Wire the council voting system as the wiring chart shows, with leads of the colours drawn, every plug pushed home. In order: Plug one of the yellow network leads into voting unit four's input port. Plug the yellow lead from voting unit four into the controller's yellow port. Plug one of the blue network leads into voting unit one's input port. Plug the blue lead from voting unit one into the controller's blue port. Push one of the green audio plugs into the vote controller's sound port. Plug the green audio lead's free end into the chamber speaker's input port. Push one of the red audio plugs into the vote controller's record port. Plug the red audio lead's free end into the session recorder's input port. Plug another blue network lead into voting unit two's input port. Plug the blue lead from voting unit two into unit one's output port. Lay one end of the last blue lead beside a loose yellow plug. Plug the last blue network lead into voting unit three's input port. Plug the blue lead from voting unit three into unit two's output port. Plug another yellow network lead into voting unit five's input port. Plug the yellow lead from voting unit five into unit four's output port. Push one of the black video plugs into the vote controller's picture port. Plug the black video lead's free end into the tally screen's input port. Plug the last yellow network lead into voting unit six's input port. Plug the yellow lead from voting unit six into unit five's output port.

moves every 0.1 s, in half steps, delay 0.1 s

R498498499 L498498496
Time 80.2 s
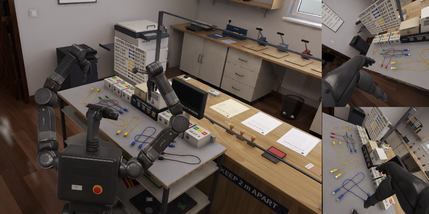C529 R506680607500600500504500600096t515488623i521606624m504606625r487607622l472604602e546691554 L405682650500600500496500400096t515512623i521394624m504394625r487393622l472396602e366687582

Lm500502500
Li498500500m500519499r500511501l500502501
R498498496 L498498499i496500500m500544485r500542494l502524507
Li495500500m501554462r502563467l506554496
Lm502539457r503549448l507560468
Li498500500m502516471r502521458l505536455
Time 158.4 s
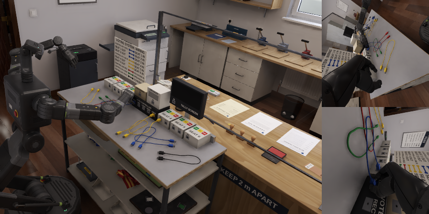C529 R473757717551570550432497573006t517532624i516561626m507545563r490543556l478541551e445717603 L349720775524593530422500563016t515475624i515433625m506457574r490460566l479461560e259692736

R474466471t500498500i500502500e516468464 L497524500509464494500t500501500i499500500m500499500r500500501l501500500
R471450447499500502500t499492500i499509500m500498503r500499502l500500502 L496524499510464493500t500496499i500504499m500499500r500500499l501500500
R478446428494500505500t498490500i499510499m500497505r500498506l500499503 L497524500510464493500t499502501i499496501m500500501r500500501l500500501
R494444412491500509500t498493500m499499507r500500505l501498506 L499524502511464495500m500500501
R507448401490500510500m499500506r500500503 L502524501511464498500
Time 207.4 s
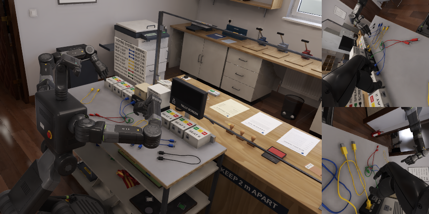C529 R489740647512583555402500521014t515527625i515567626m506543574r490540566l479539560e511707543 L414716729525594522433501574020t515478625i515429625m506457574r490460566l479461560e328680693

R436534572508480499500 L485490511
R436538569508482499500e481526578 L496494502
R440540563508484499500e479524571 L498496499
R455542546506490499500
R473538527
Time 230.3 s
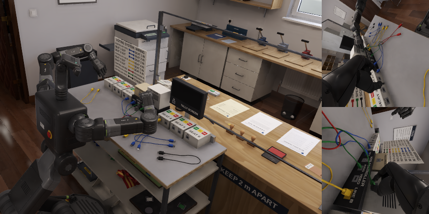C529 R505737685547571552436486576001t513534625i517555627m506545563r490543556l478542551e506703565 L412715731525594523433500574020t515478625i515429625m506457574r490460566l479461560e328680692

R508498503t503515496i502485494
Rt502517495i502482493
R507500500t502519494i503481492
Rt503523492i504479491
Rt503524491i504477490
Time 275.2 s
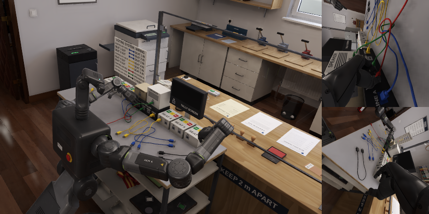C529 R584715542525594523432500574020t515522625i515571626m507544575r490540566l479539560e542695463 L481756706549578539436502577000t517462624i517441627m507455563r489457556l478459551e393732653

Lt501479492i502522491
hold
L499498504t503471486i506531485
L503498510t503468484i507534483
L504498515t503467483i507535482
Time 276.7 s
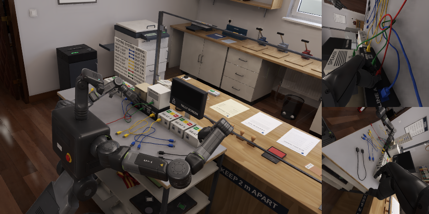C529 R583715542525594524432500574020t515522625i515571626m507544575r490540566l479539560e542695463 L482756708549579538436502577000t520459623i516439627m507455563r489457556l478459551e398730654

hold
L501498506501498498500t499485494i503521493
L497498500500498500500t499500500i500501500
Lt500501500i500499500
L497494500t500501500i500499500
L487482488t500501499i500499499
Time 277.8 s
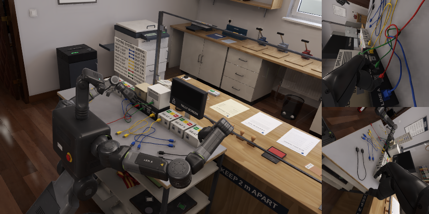C529 R584715542525594523432500574020t515522625i515571626m507544575r490540566l479539560e542695463 L475749702539581544423502564014t517473624i515431625m507457569r490460561l478461555e384731653

L480478473494464505500i500501500m500500503r500501505l500500503
L481478472492462504500m500500502r500499503l500499503e455486497
L481480472493462503500m500500502r500500502l501500502
L481482474492462501500m500500502r500500502
L481484474490464503500m499500502
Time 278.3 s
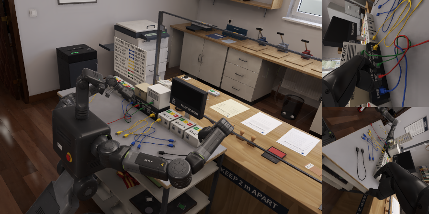C529 R584715542525594523432500574020t515522625i515571626m507544575r490540566l479539560e542695463 L471744696522584549408502538015t515474625i515432625m507458572r490460565l479461559e374729652

L483484476490462503500m499499502
L483484476492462501500
L482486477492462501500m500499501
L482488477492462501500
L482488477492462501500
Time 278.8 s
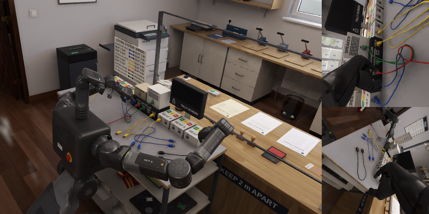C529 R584715542525594523432500574020t515522625i515571626m507544575r490540566l479539560e542695463 L466741690504588547400502506015t515474625i515432625m506457574r490460566l479461559e371727652

L482490477491462499500
L482490477491462499500
L482492477491462499500
L484492478491462499500
L484494478491462499500
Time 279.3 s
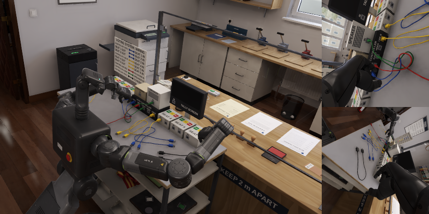C529 R584715542525594523432500574020t515522625i515571626m507544575r490540566l479539560e542695463 L461740684491592539404502472015t515474625i515432625m506457574r490460566l479461559e371727652

L482494477491462499500
L482496477491462499500
L481496479492462497500
L481496479493464495500
L481496479493462495500
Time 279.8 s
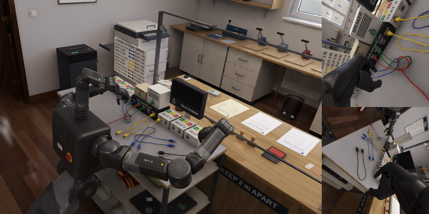C529 R584715542525594523432500574020t515522625i515571626m507544575r490540566l479539560e542695463 L456739678482595527420502440015t515474625i515432625m506457574r490460566l479461559e374728653

L481498479493462495500
L481498479493462495500
L481498479493462495500
L481498479493462495500e509492504
L479500478495462494500e501482506
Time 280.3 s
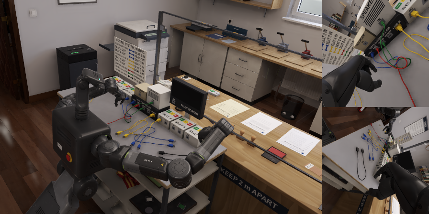C529 R584715542525594523432500574020t515522625i515571626m507544575r490540566l479539560e542695463 L452739673480597516442501419015t515474625i515432625m506457574r490460566l479461559e378729653

L479502478495462494500e498478506
L479502478495464494500e497474508
L479502478496462492500e489454512
L479504478496462492500e483438513
L476506478497462493500e482430512
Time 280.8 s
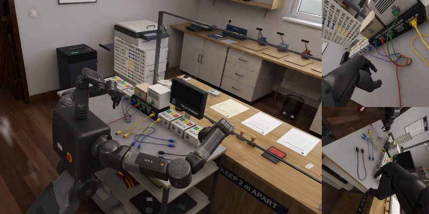C529 R584715542525594523432500574020t515522625i515571626m507544575r490540566l479539560e542695463 L447740667483598506472501404015t515474625i515432625m506457574r490460566l479461559e376719656

L478506479499462492500e484434508
L477508477497462490500e489438505
L479508475497462490500e495444504
L477510477499462492500e498450503
L477514477500462493500e500458503
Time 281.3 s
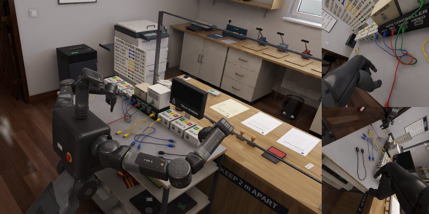C529 R584715542525594523432500574020t515522625i515571626m507544575r490540566l479539560e542695463 L442743661489599500505500400015t515474625i515432625m506457574r490460566l479461559e373704657

L477514477500462493500e502462501
L477516477500462493500e502464501
L479516475501462491500e504468501
L477518474501462491500e508472499
L477516474503464492500e504476501
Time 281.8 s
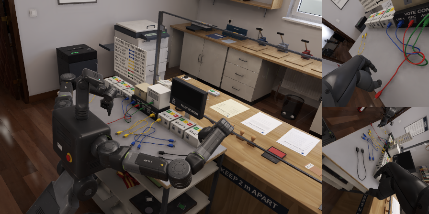C529 R584715542525594523432500574020t515522625i515571626m507544575r490540566l479539560e542695463 L437747655497600499538500407015t515474625i515432625m506457574r490460566l479461559e374695657

L479516478502470494500e508478499
L484514481501476496500e510486500
L489506487501484498500e507484500
L491504491500492500500e504492501
Le500490500
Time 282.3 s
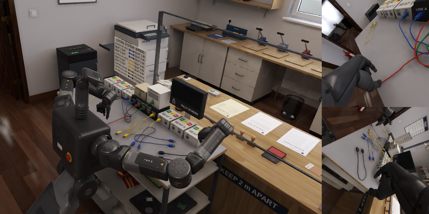C529 R584715542525594523432500574020t515522625i515571626m507544575r490540566l479539560e542694463 L434750650500600500554500416015t515474625i515432625m506457574r490460566l479461559e376691657

hold
hold
hold
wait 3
L499500502
hold
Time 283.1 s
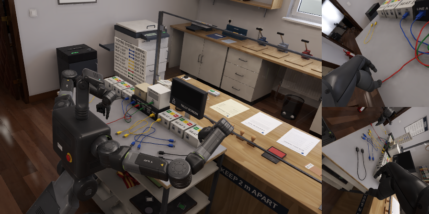C529 R584715542525594523432500574020t515522625i515571626m507544575r490540566l479539560e542695463 L434750650500600500554500416015t515474625i515432625m506457574r490460566l479461559e376691657

hold
hold
B496500500
B484499500
B470499500
B464499500
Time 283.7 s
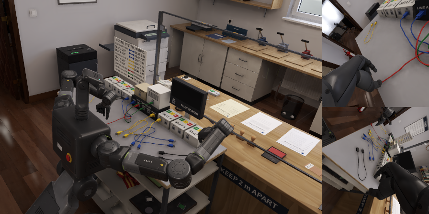C529 R582716541525594523432500574020t515522625i515571626m507544575r490540566l479539560e538695458 L432751649499600499554500416015t515474625i515432625m506457574r490460566l479461559e371691652

B468499500
B482499500
hold
hold
hold
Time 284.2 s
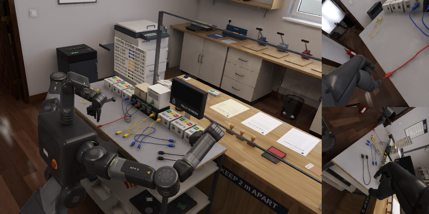C529 R573716532525594523432500574020t515522625i515571626m507544575r490540566l479539560e532695453 L423751640500600500554500416015t515474625i515432625m506457574r490460566l479461559e365691646

hold
hold
hold
hold
hold
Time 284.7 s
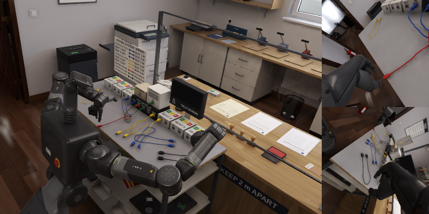C529 R573715531525594524432500574020t515522625i515571626m507544575r490540566l479539560e531695453 L423750640500600500554500416015t515474625i515432625m506457574r490460566l479461559e365691646

hold
hold
L500506503i500501500
L504514505e509494501
L509522509e516490502
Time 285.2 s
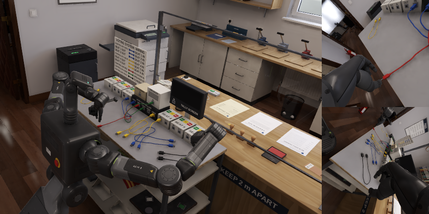C529 R573715532525594523432500574020t515522625i515571626m507544575r490540566l479539560e532695453 L424752641500600500554500416015t515474625i515432625m506457574r490460566l479461559e366691646

L513526512t500499500e518492503
L515532513
L513534512
L510536510500498500500
L507536507
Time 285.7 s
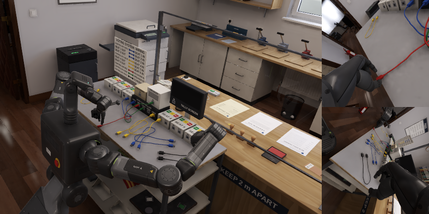C529 R573715532525594523432500574020t515522625i515571626m507544575r490540566l479539560e532695453 L427759644500600500554500416014t516474625i515432625m506457574r490460566l479461559e371692647

L497528500
L487518493
L484508491
L487502493
L492500497
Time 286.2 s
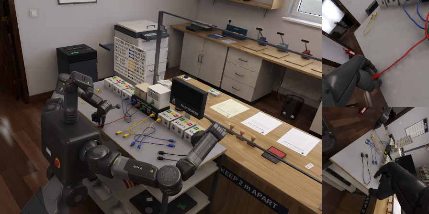C529 R573715532525594523432500574020t515522625i515571626m507544575r490540566l479539560e532695453 L426765643500600500555500417014t516473625i515432625m506457574r490460566l479461559e370694648

Lt499500500
Li500501500
hold
Lt499501499
Lt499494500i500505500
Lt500495500
Li500506500
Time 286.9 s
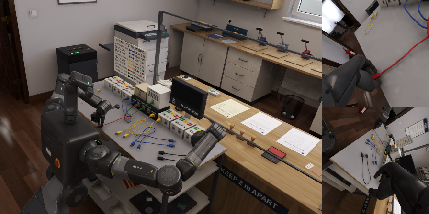C529 R573715532525594523432500574020t515522625i515571626m507544575r490540566l479539560e532695453 L426765643500600500555500417009t515470625i515435626m506457574r490460566l479461559e370694648

Lt500495500i500506500
Li501507500
L498502499t500495500i501508500
Lt500495500i501508499
Lt500499500i501505499
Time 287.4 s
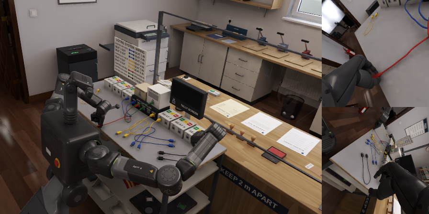C529 R573715532525594523432500574020t515522625i515571626m507544575r490540566l479539560e532695453 L426765643500600500555500417001t515465625i515441627m506457574r490460566l479461559e370694648

Lt501493497i502510496m500500499r500500499
Lt502486495i503516494m500500497r500500497l500500498
Lt502482493i503519492
Li503518493m500500497r500500497l501500497
Lm500500497r500500497
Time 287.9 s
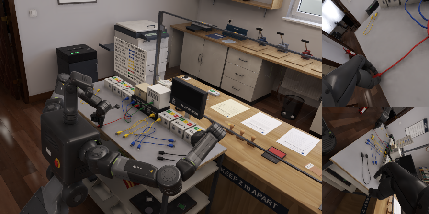C529 R573715532525594523432500574020t515522625i515571626m507544575r490540566l479539560e532695453 L426765643500600500555500417000t515464624i516443626m506456571r490460563l479461557e370694648

Lm500500497r500500497l501499498
Lm500500497r500500497l500500498
hold
Lm500500497r500499497l500500498
hold
Lm500500497r500499498l500499498
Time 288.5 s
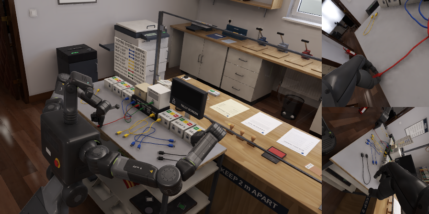C529 R573715532525594523432500574020t515522625i515571626m507544575r490540566l479539560e532695453 L426765643500600500555500417000t515464624i516442626m506456566r490459558l479460553e370694648

L500500500
L500494500m500499498r500499499l500499499
L502486501
L502472501
L502460501r499499499l500499499
